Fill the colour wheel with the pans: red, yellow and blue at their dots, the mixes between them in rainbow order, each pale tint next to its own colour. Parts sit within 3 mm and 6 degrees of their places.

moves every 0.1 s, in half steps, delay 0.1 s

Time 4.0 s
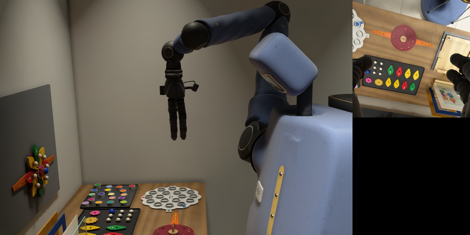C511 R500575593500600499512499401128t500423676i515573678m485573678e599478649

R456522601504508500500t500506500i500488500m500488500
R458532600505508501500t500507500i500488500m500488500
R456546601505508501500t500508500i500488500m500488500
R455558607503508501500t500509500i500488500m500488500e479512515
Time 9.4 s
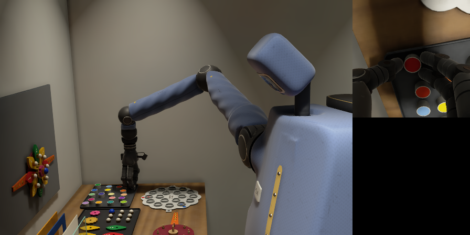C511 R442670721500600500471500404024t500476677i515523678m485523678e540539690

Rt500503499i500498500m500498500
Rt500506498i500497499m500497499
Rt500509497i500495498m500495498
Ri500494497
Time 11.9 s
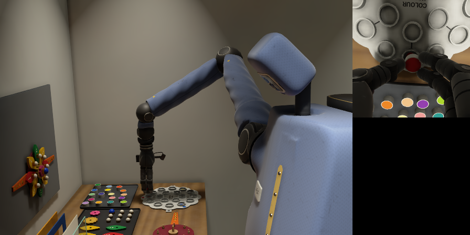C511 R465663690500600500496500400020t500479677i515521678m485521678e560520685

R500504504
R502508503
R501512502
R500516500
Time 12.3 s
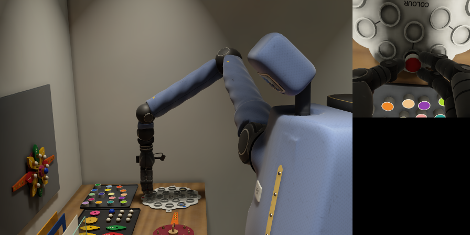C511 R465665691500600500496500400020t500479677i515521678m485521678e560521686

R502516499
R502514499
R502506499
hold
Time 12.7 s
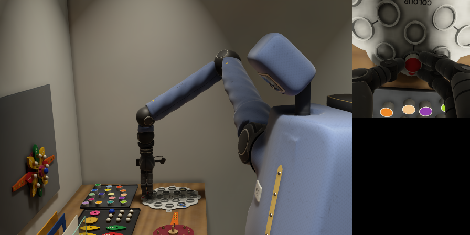C511 R464669691500600500496500400020t500479677i515521678m485521678e558524687

hold
Rt500507497i500495498m500495498
R502494499t500503499i500498499m500498499
R503490498t500499500i500501500m500501500
R501482497t500498500i500502500m500502500
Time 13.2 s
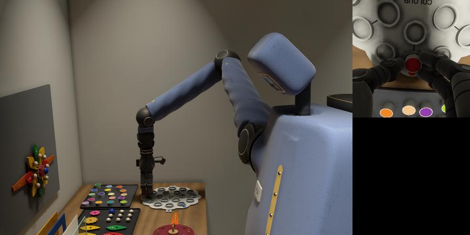C511 R465669691500600500496500400021t500478677i515522678m485521678e558524687

R497472499500494500500t500497500i500503500m500503500
R486468504500488500500t500496500i500504500m500504500
R462470514500474500500t500496500
R438476521500462500500
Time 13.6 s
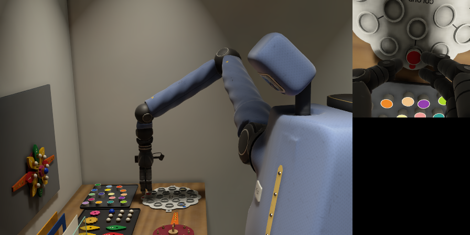C511 R462664692500600500502500400028t500474677i515525678m485525678e558521686

R424486525500460500500e437536508
R422494526500462500500e435542509
R427498526500466500500
R433496524503470501500
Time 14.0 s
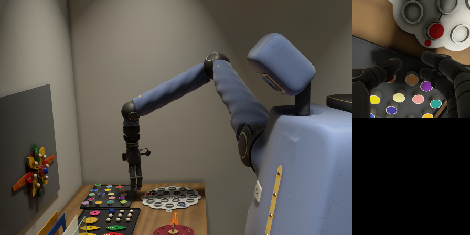C511 R446662697500600499531499405031t500472677i515526678m485526678e547526686

R438496521501472502500
R440496520501472502500
R440500520501472502500
R440502520501472502500
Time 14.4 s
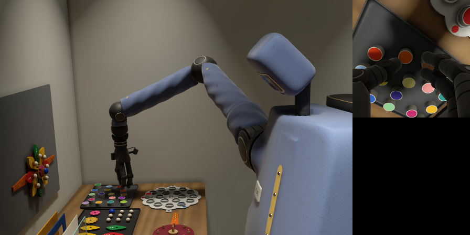C511 R432662703501600500550499413032t500472677i515526678m485526678e534529685

R441502522501470502500
R441500522501468502500e432516480
R443502518501464502500e433516478
R451504516501464502500
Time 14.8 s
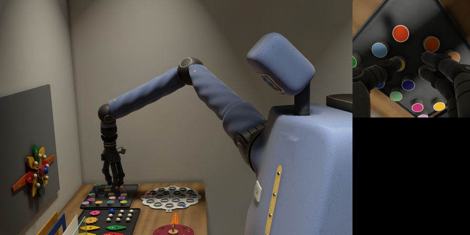C511 R419663707501600500568499427032t500472677i515526678m485526678e519530680

R468502510501472502500
R488498503501484502500
R500498500
hold
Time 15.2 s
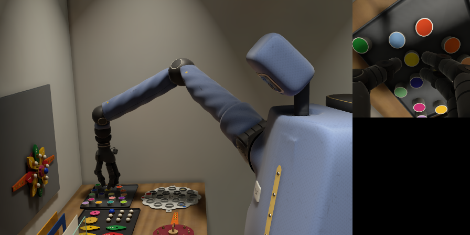C511 R413665710501600500580499440032t500472677i515526678m485526678e510530676

hold
R502502499
R502508499
R502516499
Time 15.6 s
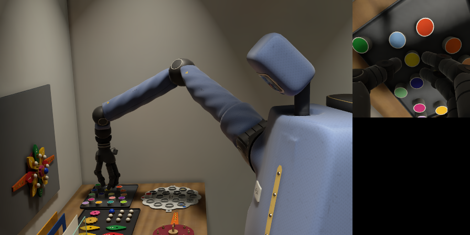C511 R413666710500600500580500440032t500472677i515526678m485526678e510531676

R502518499
R504518500
R503512498
R502504499
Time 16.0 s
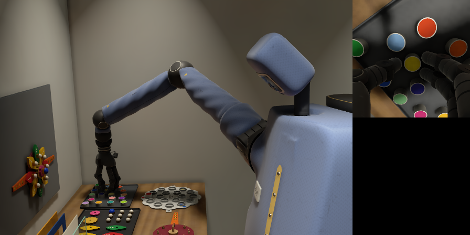C511 R413670710501600500580500439032t500472677i515526678m485526678e509532676

hold
hold
hold
Rt500506500i500495500m500494500
R503496498
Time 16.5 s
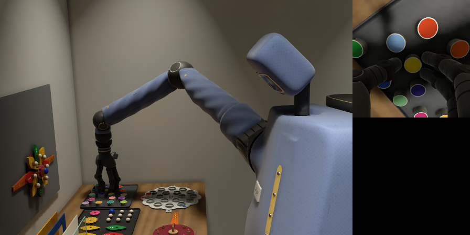C511 R413670710500600500580500439031t500472677i515526678m485526678e509533676

Rt500506500i500495500m500494500
Ri500495500m500494500
Rt500501500i500494500m500499500
Rt500504498i500498499m500497499
Rt500508497i500497498m500495498
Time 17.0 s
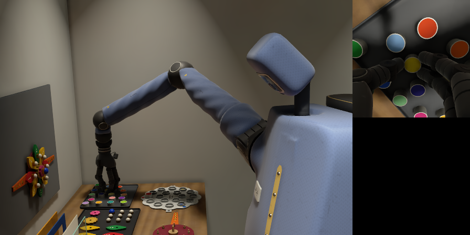C511 R413670710500600500580500439021t500477678i515521679m485521679e509533677

Rt500510497i500496498m500494498
R503492498t500507498m500495498
R503484498
R503474498
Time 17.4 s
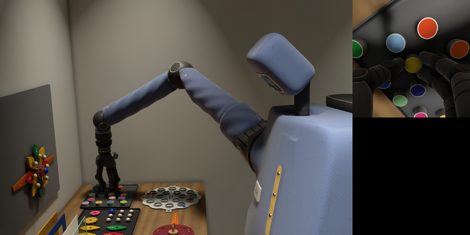C511 R413670710500600500580500439020t500479677i515521678m485521679e509533677

R503464498
R515458498500498500500
R537458499
R560468499500496500500e548480513
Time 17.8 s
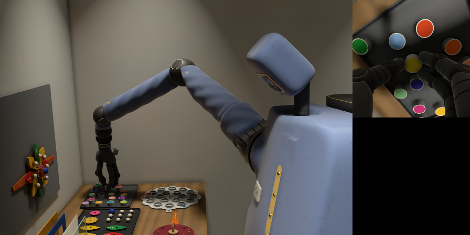C511 R414664710500600500580500440020t500478677i515521678m485521679e512529676

R577482500500494500500e552466506
R586490499e544448492
R593492500500496500500e543442486
R599492501500496500500t500507498m500494498e555456495
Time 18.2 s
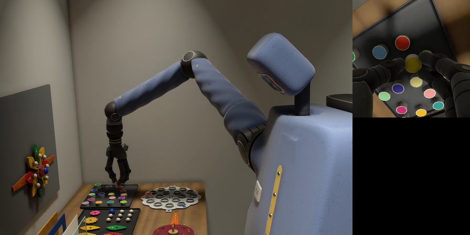C511 R429661710500600500582501442020t500478677i515521678m485521678e524521677

R606496501499494498500i500495498
R611498503499494498500t500508497m500493498
R614496503i500494498
R619494500500496500500
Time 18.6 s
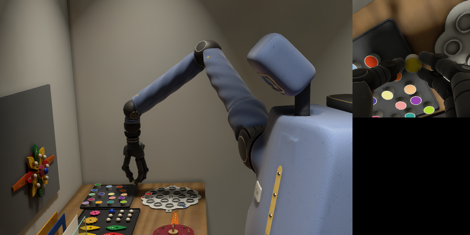C511 R450660711499600500584501446020t500479677i515521678m485521678e540511677

R624496500501494497500
R627498501501492497500e564466487
R625502502499494498500e561468484
R623506503499494498500
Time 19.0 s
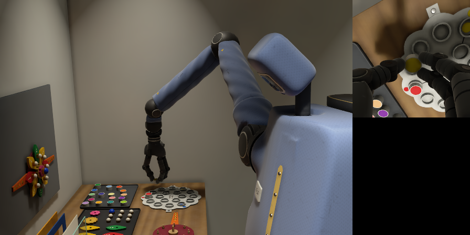C511 R476660711499600501586501449020t500479677i515521678m485521678e557503674

R613510502499494498500
R592512501500494500500
R568510501500496500500
R542506500501496497500
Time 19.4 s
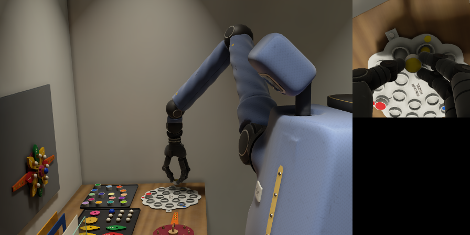C511 R498663711499600500588501453020t500479677i515521678m485521678e569497671

R521504499
hold
R502500499500500500500
hold
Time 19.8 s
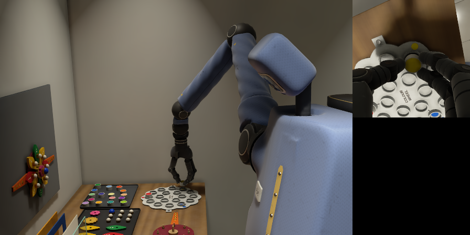C511 R504664712500600500589500454020t500479677i515521678m485521678e571496670

hold
R501496497
hold
R499496498
R499496498
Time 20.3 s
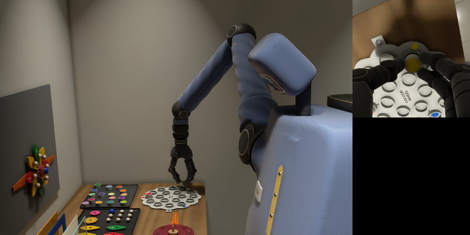C511 R504665711500600500589500454020t500479677i515521678m485521678e571496670

hold
hold
R502502496
R501508495
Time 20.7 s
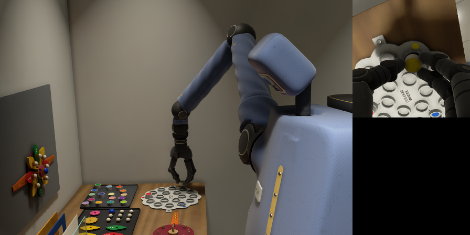C511 R504664711500600500589500454020t500479677i515521678m485521678e571496670

R501514495
R501516497
R502514499
R502508499
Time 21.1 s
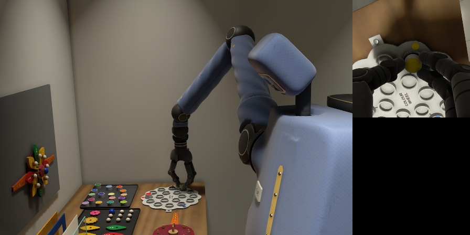C511 R504668711500600500589500454020t500479677i515521678m485521678e570498672

R502502496
R502500496m500492497
hold
hold
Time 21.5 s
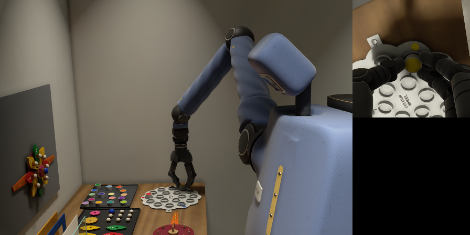C511 R504669711500600500589500454020t500479677i515521678m485521678e570499673

R500496500t500506498i500495499m500494498
R502494499t500502499i500498499m500498499
R502488499t500499500i500501500m500501500
R502482499t500498500i500502500m500502500
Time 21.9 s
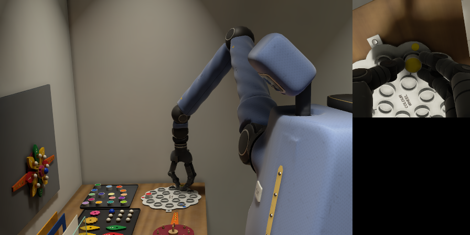C511 R504669711500600500589500454021t500478677i515521678m485521678e570499672

R495474499500496500500t500497500i500503500m500503500
R485468498500488500500t500496500i500504500m500504500
R458468497500474500500t500496500
R428474497500460500500i500501500
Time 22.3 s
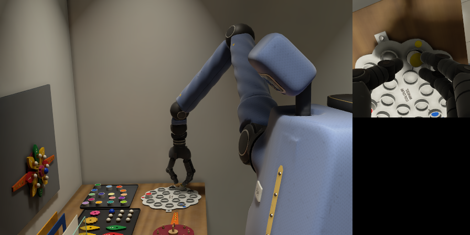C511 R501664711500600500592500460028t500474677i515525678m485525678e570497671

R402486496500454500500
R386494497500452500500
R379498496500452500500
R379496496501450502500
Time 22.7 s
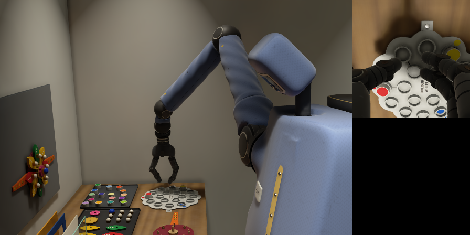C511 R477662711501600500600499497031t500472677i515526678m485526679e551499671

R380494495501450502500
R382496494501452502500
R385496495499454503500
R389496497499456503500e413540499
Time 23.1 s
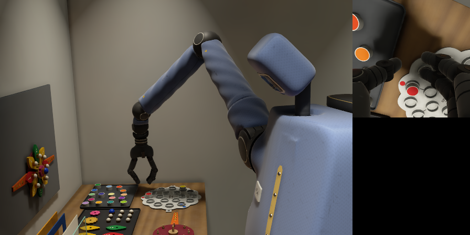C511 R454662710501600500596499528031t500472677i515526678m485526679e536502670

R394496499501456502500e411538493
R396496498501458502500
R395496496501458502500
R395498496501458502500e421554494
